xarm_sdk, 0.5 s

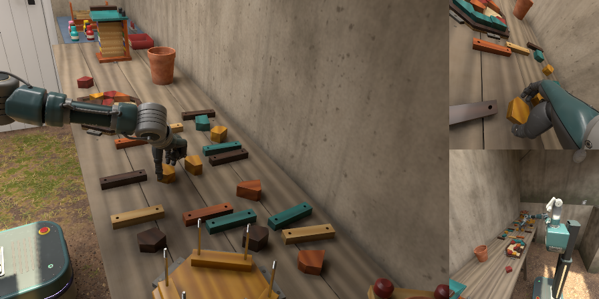R 490 -522 37, 0 0 -100, 69 72 0, 59, tips 15 8 125, 24 84 126, 6 81 125, -10 41 66, -21 40 59. Base. Camera 204 -1328 625, 43 73 -52, 88 -48 5
arm.set_servo_cartesian([490.4, -521.6, 36.7, -180.0, 0.0, 136.4])
arm.set_gripper_position(524)
arm.move_thumb(14.9, 8.3, 124.7)
arm.move_index(24.1, 83.6, 125.7)
arm.move_middle(6.3, 81.5, 125.4)
arm.move_ring(-9.8, 40.7, 66.0)
arm.move_little(-21.1, 39.6, 59.1)
base.move(0.0, 0.0, 0.0)

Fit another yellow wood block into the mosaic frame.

arm.set_servo_cartesian([491.1, -521.5, 33.7, -180.0, 0.1, 136.4])
arm.set_gripper_position(390)
arm.move_thumb(15.0, 14.9, 124.7)
arm.move_index(24.0, 74.0, 125.7)
arm.move_middle(6.2, 71.8, 125.4)
arm.move_ring(-9.8, 40.6, 66.1)
arm.move_little(-21.6, 39.6, 58.4)
base.move(0.1, -0.2, 0.0)
